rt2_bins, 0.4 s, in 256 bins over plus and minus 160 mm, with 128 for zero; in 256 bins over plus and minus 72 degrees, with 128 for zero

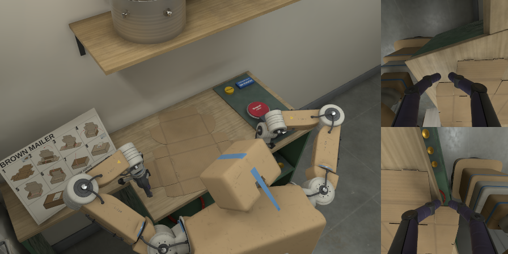R 352 -197 16, 1 21 -98, -100 1 -1, 14, tips 0 -15 146, 0 15 146. L 350 256 57, -1 -20 -98, 100 -1 0, 14, tips 0 16 146, 0 -15 146. Base. Camera -386 334 1269, 62 -22 -75, -32 -95 0

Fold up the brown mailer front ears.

0 128 128 128 128 128 128 225 128 128 128 128 128 128 130 91 98 128 128 129 227 128 128 128 128 128 128 128 128 128
